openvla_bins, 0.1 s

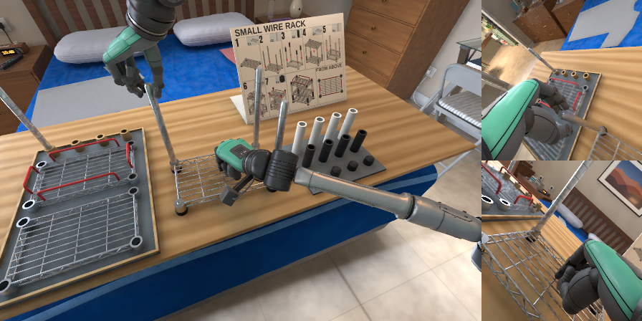R -47 23 595, -24 40 88, -60 -78 19, 0, tips 21 44 80, 17 51 125, 6 44 74, -10 40 66, -22 38 60. L -190 -145 463, 1 68 73, 95 23 -23, 22, tips 15 -29 125, 24 -66 125, 6 -65 125, -10 -41 66, -22 -39 59. Base. Head 6 39. Camera 683, -1 -68 -73

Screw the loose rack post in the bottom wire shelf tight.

128 128 128 128 128 128 0 128 128 128 128 128 128 128 128 128 128 128 128 128 128 128 128 128 129 126 109 107 52 128 128 128 128 130 128 128 129 128 128 128 128 128 128 128 128 128 128 128 128
